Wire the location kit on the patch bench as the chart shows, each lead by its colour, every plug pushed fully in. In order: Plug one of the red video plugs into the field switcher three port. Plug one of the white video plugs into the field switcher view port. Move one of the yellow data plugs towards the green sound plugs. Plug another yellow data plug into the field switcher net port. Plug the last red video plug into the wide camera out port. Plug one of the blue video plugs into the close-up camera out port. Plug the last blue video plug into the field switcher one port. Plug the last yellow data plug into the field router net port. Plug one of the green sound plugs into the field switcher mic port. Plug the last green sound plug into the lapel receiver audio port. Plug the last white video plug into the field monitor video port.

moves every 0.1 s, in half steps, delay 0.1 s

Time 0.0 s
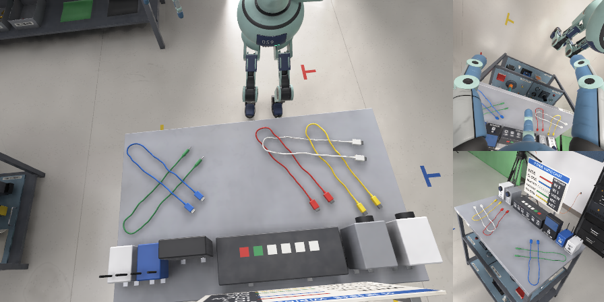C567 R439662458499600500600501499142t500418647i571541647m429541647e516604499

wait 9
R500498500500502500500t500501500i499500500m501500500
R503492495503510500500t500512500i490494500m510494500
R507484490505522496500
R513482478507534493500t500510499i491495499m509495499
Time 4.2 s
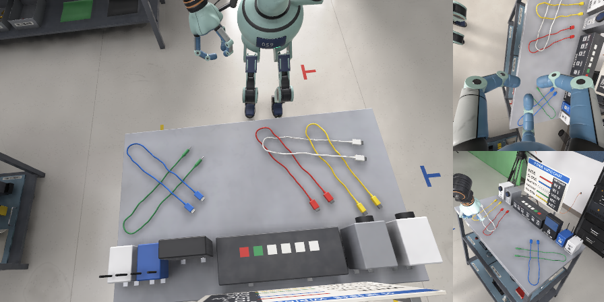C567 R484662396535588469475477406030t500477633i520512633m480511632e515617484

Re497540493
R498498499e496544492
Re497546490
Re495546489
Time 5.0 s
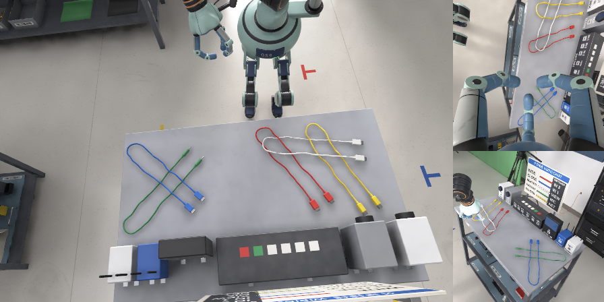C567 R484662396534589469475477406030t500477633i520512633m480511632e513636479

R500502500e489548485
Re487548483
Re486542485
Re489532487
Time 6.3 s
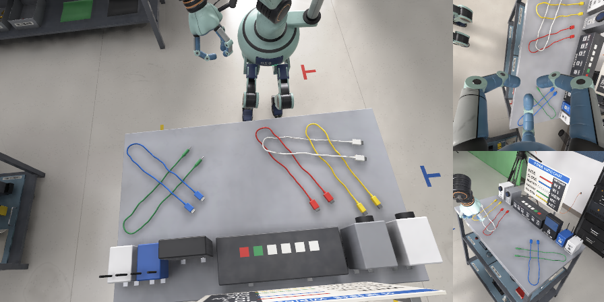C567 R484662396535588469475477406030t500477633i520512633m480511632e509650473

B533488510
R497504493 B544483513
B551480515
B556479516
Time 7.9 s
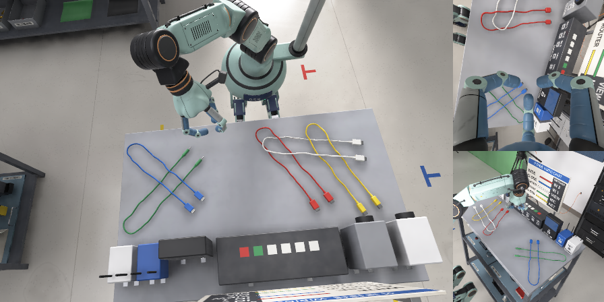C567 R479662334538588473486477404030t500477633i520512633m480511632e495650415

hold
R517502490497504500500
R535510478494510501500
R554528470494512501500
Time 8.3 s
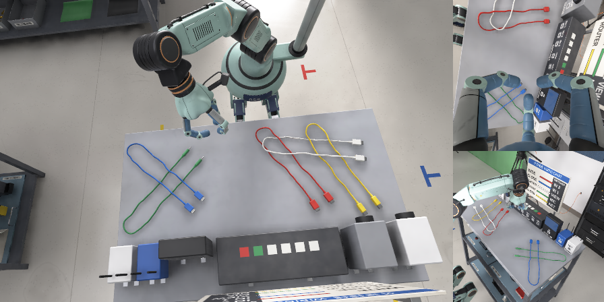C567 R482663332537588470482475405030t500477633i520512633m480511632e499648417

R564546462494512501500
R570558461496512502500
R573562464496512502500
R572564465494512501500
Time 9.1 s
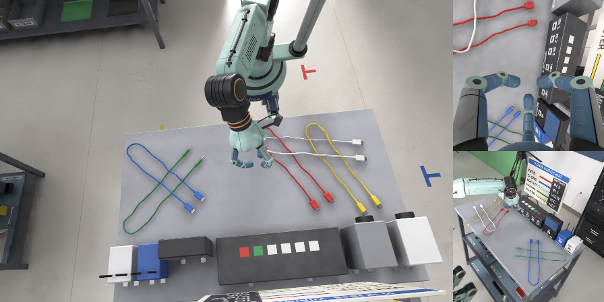C567 R512689316530586460467470410030t500477633i520512633m480511632e514641425

R571568472497510498500
R570570474497510498500
R571570477500512497500
R571570477500512497500
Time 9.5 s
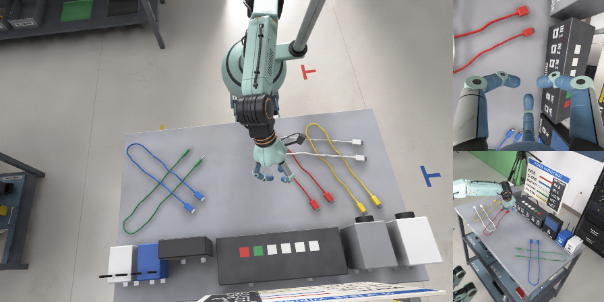C567 R528704311528586457459470414030t500477633i520512633m480511632e517642424

R571572477500510497500
R568572480499510494500
R566570480499510494500
R557564482499510494500
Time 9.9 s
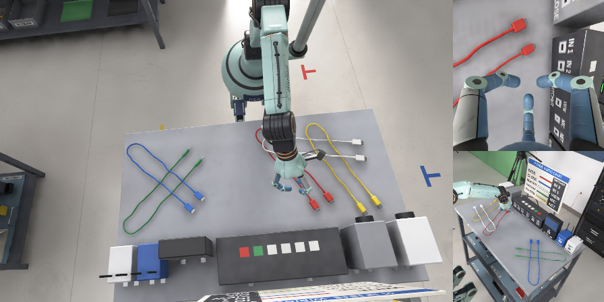C567 R543720306528585454452471417030t500477633i520512633m480511632e520645418

R545556485501508496500
R531544488500506497500
R520532490500506497500
R509518494
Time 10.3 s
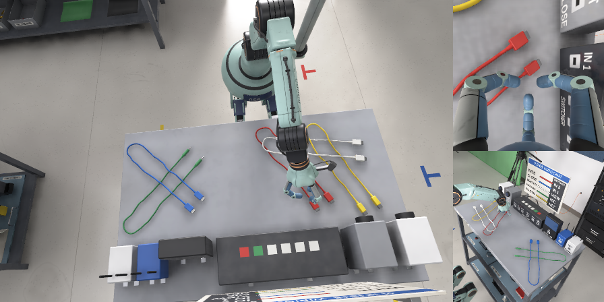C567 R550730303527584453447473420030t500477633i520512633m480511632e523648413

hold
R500500500
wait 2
Rt500505500i496498500m504498501
R504502498500502500500t500503498i497498498m503498499
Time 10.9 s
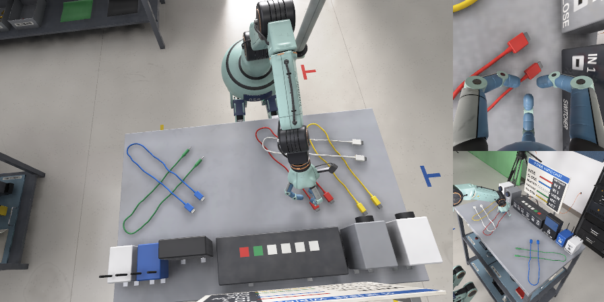C567 R551731303527584453446473420028t500478633i519511633m481511633e523648413

R508504496t500504500i497498500m503498500
R509506494500504500500t500502499i497498498m503498498
R509506494t500501501i499499501m501499501
R507506493498502499500t500502498i497498498m504498498
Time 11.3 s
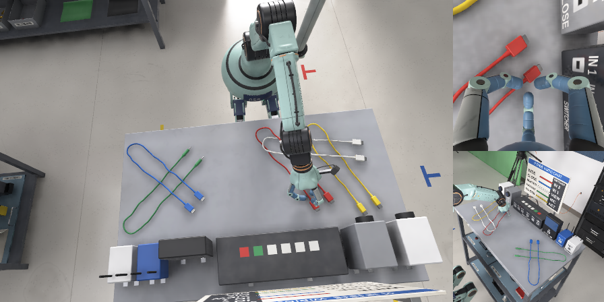C567 R552732301526584452444473422020t500482632i516509632m484509632e524649412

R505506493t500499500i500500501m500500501
R503508492500502500500t500500501
R503508492t500499501
R503506495
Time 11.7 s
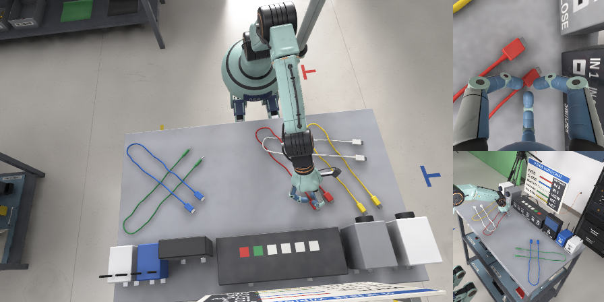C567 R553733300526584452443473422020t500481633i515509632m485509632e524650410

R502506497
R501506498
R501506498
R500504500
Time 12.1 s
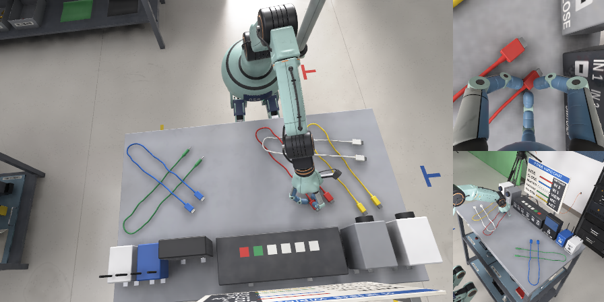C567 R554734299526584452443473422020t500481632i515509632m485509633e524651410

R500506500
R500500500m499500500
Rt500500501
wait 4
R500504500t500503500i498499500m502499500
R500506500t500502499i498499499m502499499
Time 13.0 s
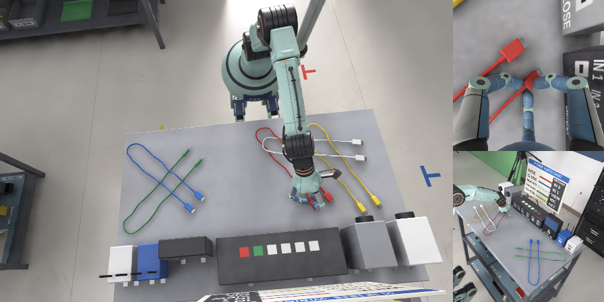C567 R554734299526584452443473422019t500482633i515509632m485509633e524651410

R500508500t500504498i495497497m505497497
R500508500t500506497i492495495m508495495
R500508500t500507496i491495494m509494494
Ri493496495m507495495
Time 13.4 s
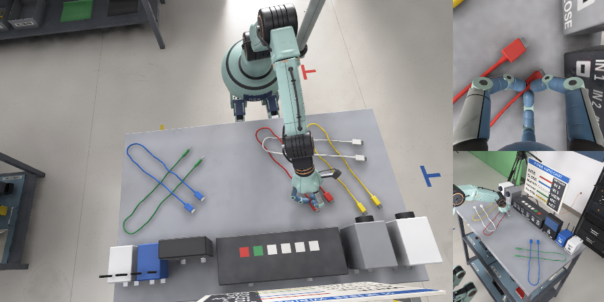C567 R554735300526584452443473422005t500488630i508504628m491506629e524651409

R500506497t500505498i495497498m506496497
R500506497t500505498m506495497
Rt500506498i497499499
Rt500506497i496498498m507494495
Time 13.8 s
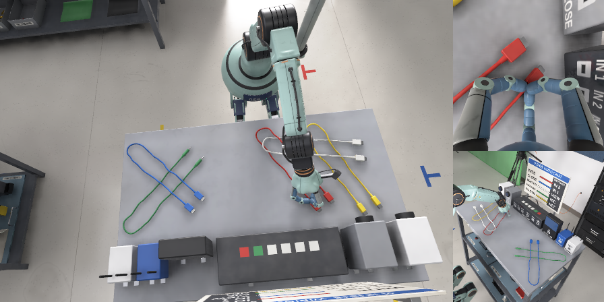C567 R554735300526584452443473422002t500489631i505503628m492506630e524651409

Rt500507497i495498498m507494495
hold
hold
Rt500507496i495497497m508493494
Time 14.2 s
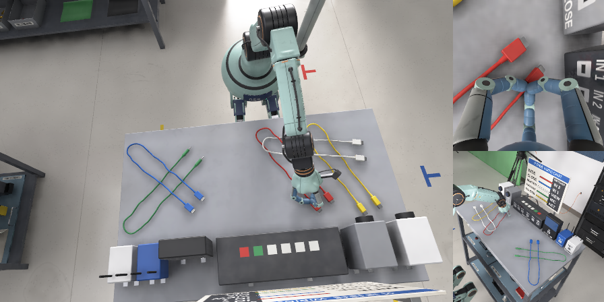C567 R554735300526584452443473422002t500489631i505503628m492507631e524651409

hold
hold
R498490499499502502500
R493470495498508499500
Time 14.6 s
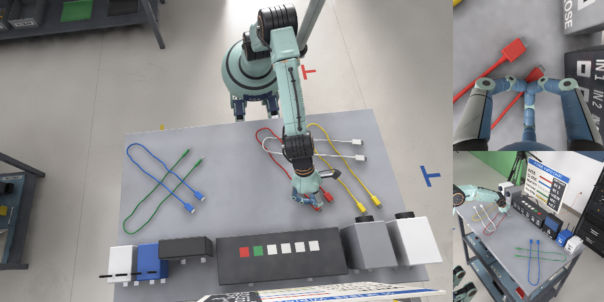C567 R553734300525584452443473423001t500490632i505502629m492507631e524651410

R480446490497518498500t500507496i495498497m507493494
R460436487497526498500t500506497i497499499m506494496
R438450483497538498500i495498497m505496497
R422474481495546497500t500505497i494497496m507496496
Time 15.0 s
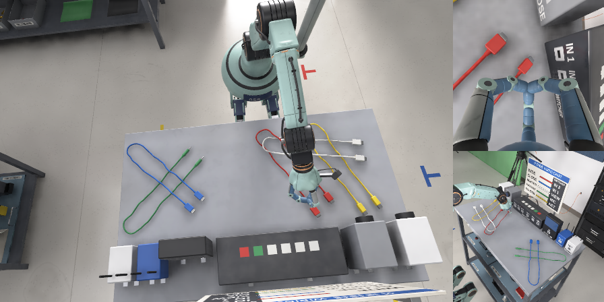C567 R545723297517582446428473436000t500492631i506503630m494504630e523648414

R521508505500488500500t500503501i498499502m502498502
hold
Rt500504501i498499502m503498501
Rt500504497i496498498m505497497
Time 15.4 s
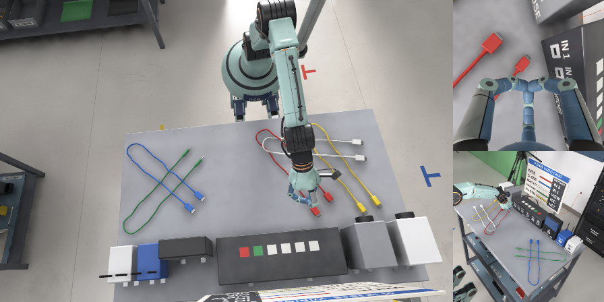C567 R548724297520582447432473432000t500492634i506503633m493504634e523648413

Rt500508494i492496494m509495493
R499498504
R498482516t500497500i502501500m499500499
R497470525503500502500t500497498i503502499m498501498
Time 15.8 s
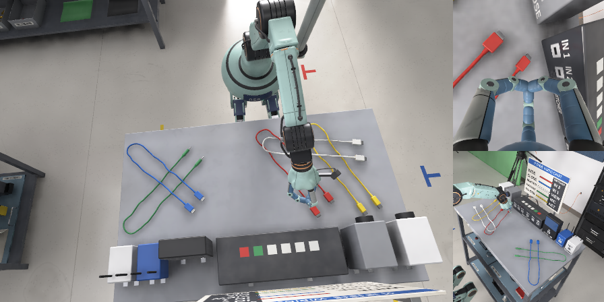C567 R548722299520582447432473432000t500492634i506503633m494504633e523647415

R497468525512500504500t500482499i516510500m484509499
R499474519520500507500t500494499i506504500m494504500
R500478510526498509500t500486500i514508501m486508501
R500480507529498511500t500485504i519511509m481511509
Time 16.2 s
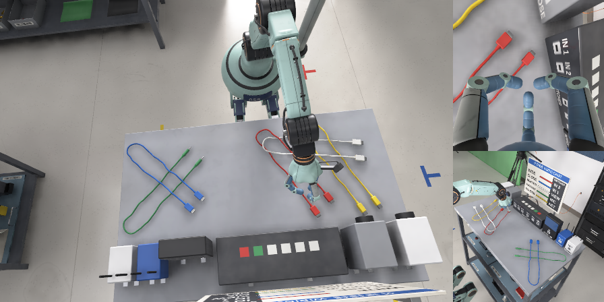C567 R547716303516589458433478429022t500480633i516510633m484510633e523647415

R500482507529500511500t500477512i526515514m474515514
R501482508527500510500t500474513i521512511m479512511
R500484507526500509500i514508505m486508505
R499488504524500507500t500490503
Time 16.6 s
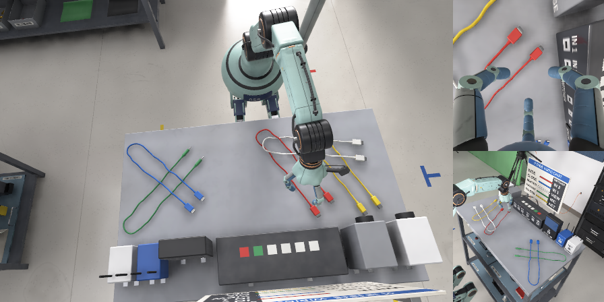C567 R547713306509597477435488425082t500451646i542524646m458524646e526654406

R500490503520500507500i504502501m496502501
R500492503514500505500
R500496503508500503500t500499499
hold
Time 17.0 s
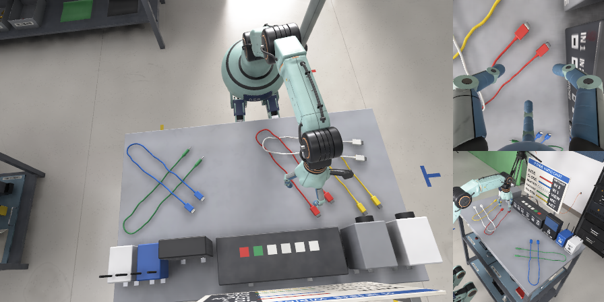C567 R547711307506599487435494424090t500448647i546527647m454527647e527660400

hold
hold
R501496498494496498500t500509501i493496500m507496500
R502494497486494495500t500512496i490494497m510494497
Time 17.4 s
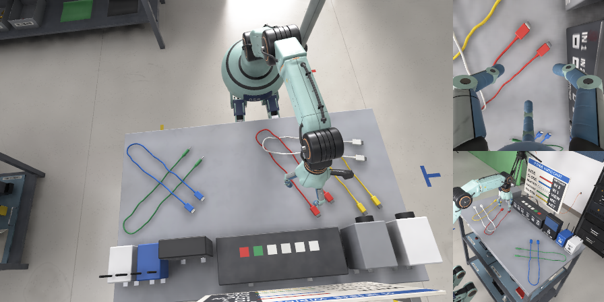C567 R547711307506599486436493424087t500449646i545526647m455526647e527659400

R502506497480492493500t500512495i490494496m510494496
R505524493477488491500t500510491i490494490m510494490
R507544490472486487500t500512489i489494488m511494488
R507558487470486486500t500511492i490494491m510494491
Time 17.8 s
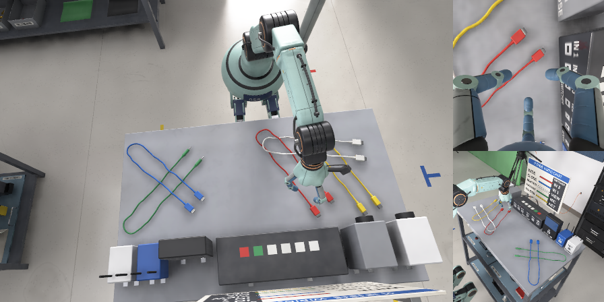C567 R548716305515594470442484420054t500465637i530517637m470517637e525652409

R508562486470486486500i491495495m509495495
R509560484475488487500i493496499m507496499
R507548487480492490500t500502499i495497499m505497499
R504534491486494492500t500504500
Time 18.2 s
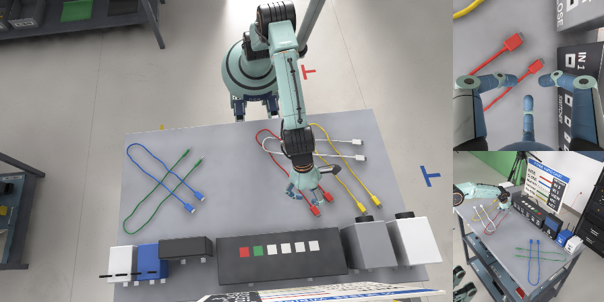C567 R550728301526586456447474419035t500473633i521512633m479512633e523650411

R503518495t500494502i498499499m502499499
Rt500503500i499500500m501500500
hold
hold
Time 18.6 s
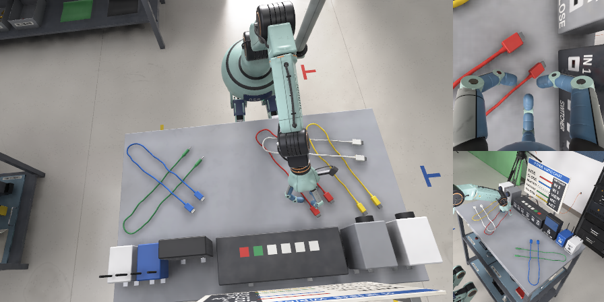C567 R551730300528584454447473419031t500475633i520512632m480512632e523650411

R501500498t500506499i496498500m504498500
R503502495
R506504492498498499500t500504500i497498500m503498500
R507506490t500501499i498498498m502498498
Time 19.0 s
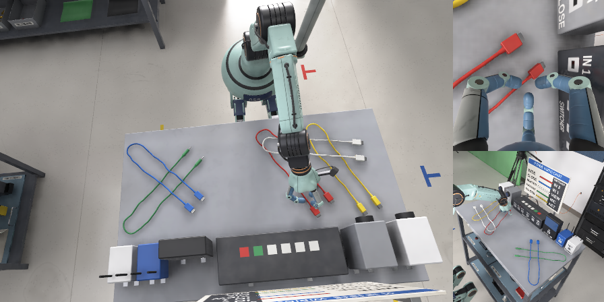C567 R551730299529584453448473419022t500481633i516510632m484510632e523650410

R507506490t500501500i499499500m501499500
R506504492t500501499i496498498m504498498
R506504492t500504497i493496496m507496496
R506504492t500500501i501500501m499501501
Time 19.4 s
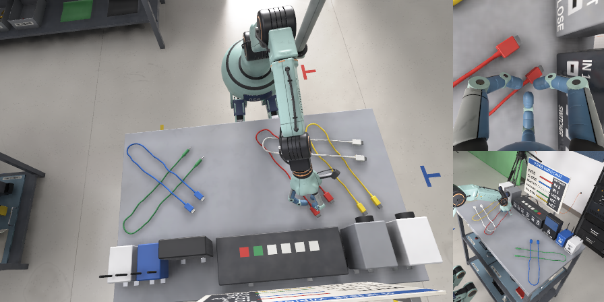C567 R553731297529584453448473419015t500482631i513508630m487507630e524652408

R504506491m497502502
R504508491
R505508493
R503506495
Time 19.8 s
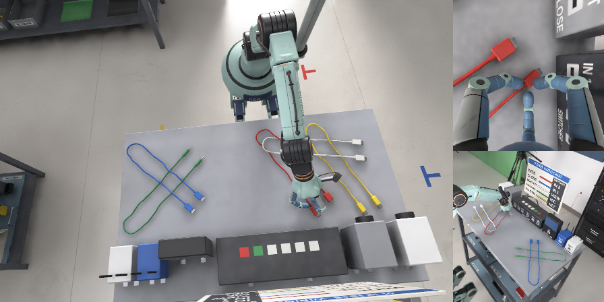C567 R554733296529584453448473419020t500481633i516509632m485509632e524653406

R502506497
R500506497
R500506500
R500506500
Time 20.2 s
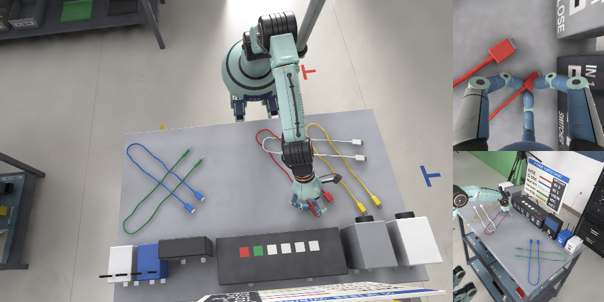C567 R554734295529584453448473419020t500481633i516509633m484509632e524654406

R500504500
R500506500
R500508500
R500500500
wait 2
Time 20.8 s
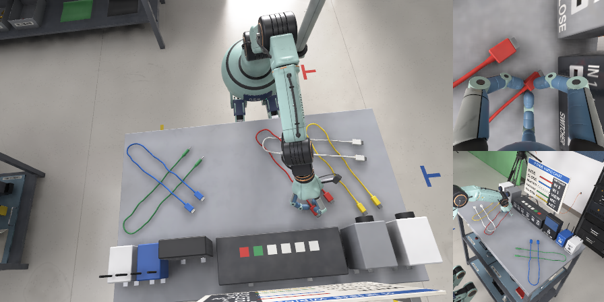C567 R554734295529584453448473419020t500482633i516509633m484510632e524654406

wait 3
R500502500t500505500i496498500m504497500
R500506500
Rt500502500i498499500m502499500
R500508500t500503498i496498497m503498498
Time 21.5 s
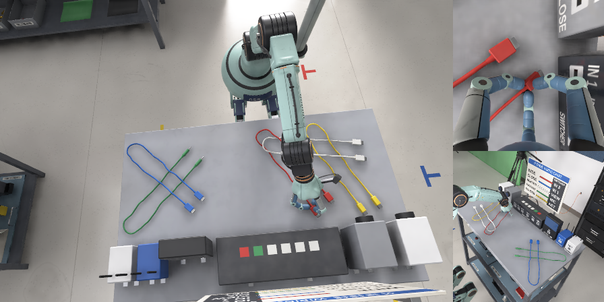C567 R554735295529584453448473419013t500486633i513507633m487508632e524654406

Rt500505497i492496495m507495495
R498508499t500508496i489494493m510493493
R500508497499498502500t500505497i493496495m507495495
Rt500506497i495497498m507495496
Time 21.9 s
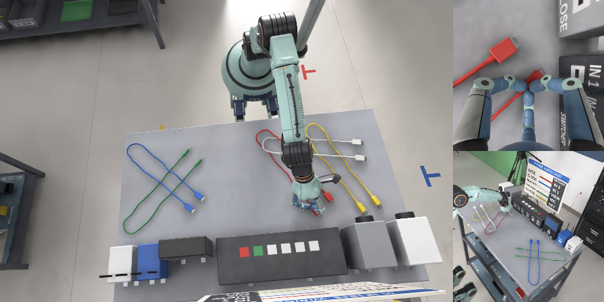C567 R554735295529584453448473419002t500489631i505503628m492506630e524654405

R501506498500500500500t500507496i496498498m507494495
hold
hold
hold
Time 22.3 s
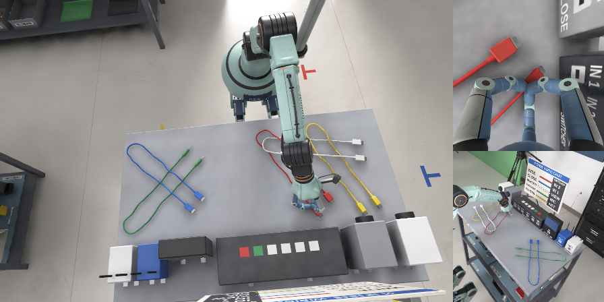C567 R554735295529584454448473419002t500489631i505503628m492507631e524654405

hold
R497488498499504502500
R492470497499508502500
R481446496497518500500t500506497i496498499m507494496
R463434496496530499500t500505498i498499500m505495497
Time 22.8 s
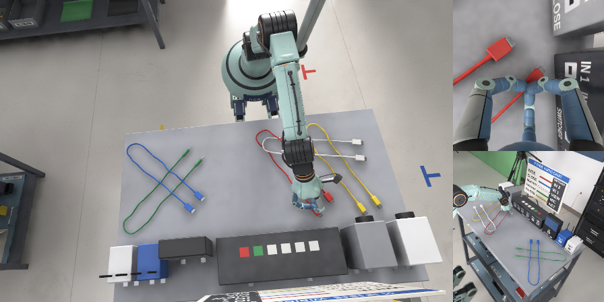C567 R552729295525584451443472423002t500489632i505503628m492507631e524652408

R441448497496540499500
R425474495497548498500t500506497i497498499m506494496
R424506490497548498500t500506496i496498498m507494495
R436526486497542498500t500507496i495497497m508493494
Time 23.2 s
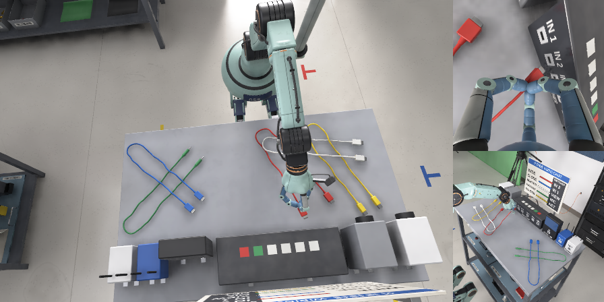C567 R537722293509582443420472446001t500490633i505503630m492507632e522649412

R459532478497532498500t500509494i494497495m509492492
R481524472498520499500i493496495m510492492
R493514473500510500500t500508495i495497496m508493493
R500504480500504500500t500507496i496498498m507494495
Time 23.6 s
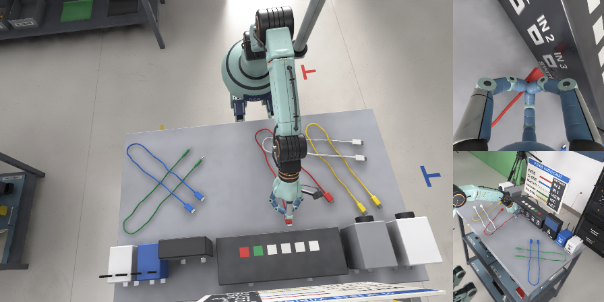C567 R531728288501581441412473461001t500490633i505503630m492507632e522652407

R499502487
R500500490
Rm507493494
R501500498
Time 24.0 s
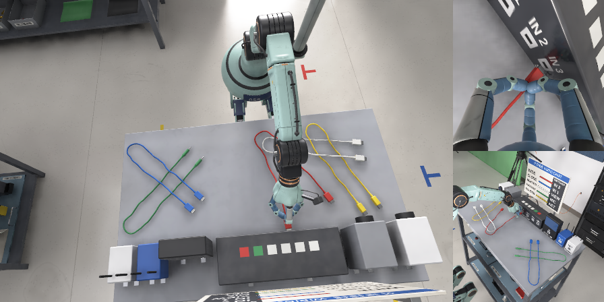C567 R531728285501581441412473461001t500490633i505503630m492507633e522654405

hold
hold
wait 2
R501496498
R503492500499500502500
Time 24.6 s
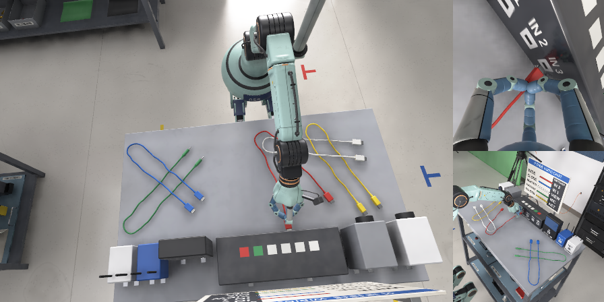C567 R531728285501581441412473461001t500490633i505503630m492507633e522654405

R503492500
R503494500
R500498497
R501500496
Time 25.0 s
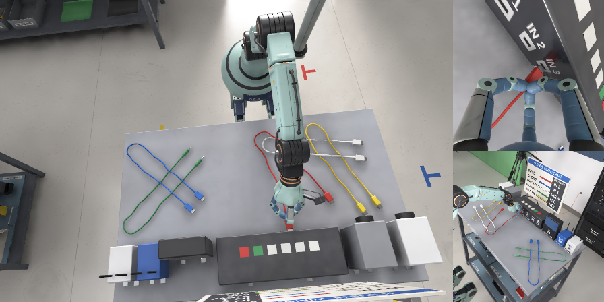C567 R531726285500581441412472461001t500490633i505503630m492507633e523654406

R501500496
R501500496
R499500494t500507495i495497496m508493493
R500500493t500508494i494496495m509492492
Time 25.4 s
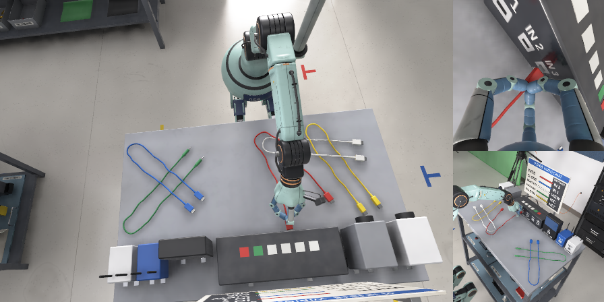C567 R531726285500581441412472461001t500490633i505503630m492507633e523654405

R501500491t500509494i493496495m510492492
R500500500i493496494m511491491
hold
hold
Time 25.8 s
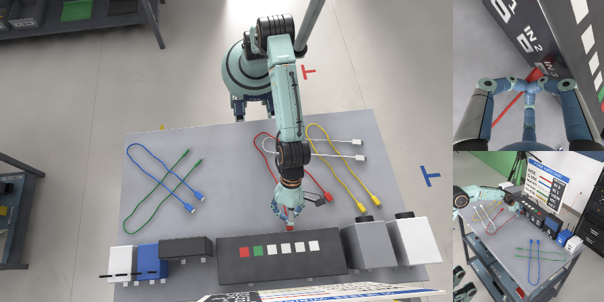C567 R531726284500581441412472461001t500491633i505503630m492507633e523654405

hold
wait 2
R502498497i494496495m509492492
R503498495497500500500t500507495i495497496m508493493
R503498492494500501500t500508495i494497496m509492493
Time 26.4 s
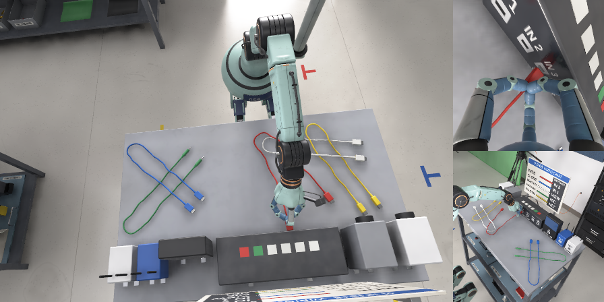C567 R532726284500580441412472461001t500490633i505503630m492507633e523654405

R503498490494500501500t500509494i493496495m510492492
R502500487496500499500t500510493i492495494m511491490
R502502484496500499500m512491490
R502502484
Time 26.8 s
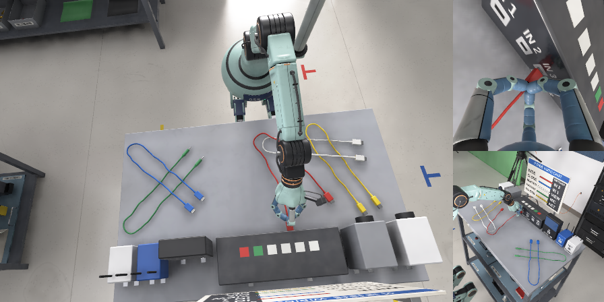C567 R532726283500579438412470462001t500490633i504503630m492507633e523654405

R502500484
R500500483
R501502481
hold
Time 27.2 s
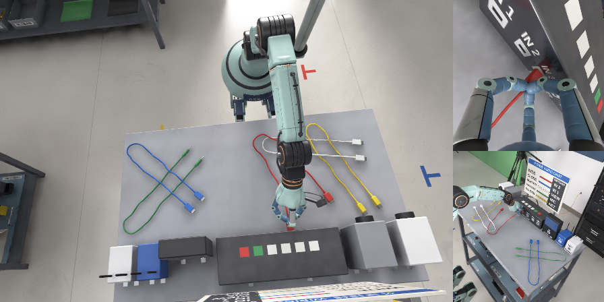C567 R532726282500579438412470462001t500490633i504502630m492506633e523655404

R500500483
R500500490
R498500496
R500500497
hold
